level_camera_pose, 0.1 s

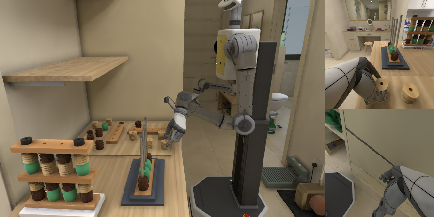R 249 558 1603, 38 93 0, -93 38 0, 104, tips 9 -10 133, 25 112 135, 7 113 135, -11 113 131. L 12 474 942, -53 84 -13, -28 -3 96, 21, tips 14 -25 135, 16 -78 136, 7 -47 80, -11 -43 71. Base. Camera 1400, 0 31 95, 100 1 0
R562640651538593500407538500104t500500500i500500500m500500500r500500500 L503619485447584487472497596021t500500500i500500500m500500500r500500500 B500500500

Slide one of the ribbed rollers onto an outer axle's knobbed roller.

L503619485447584487472497596004t500498500i500503500
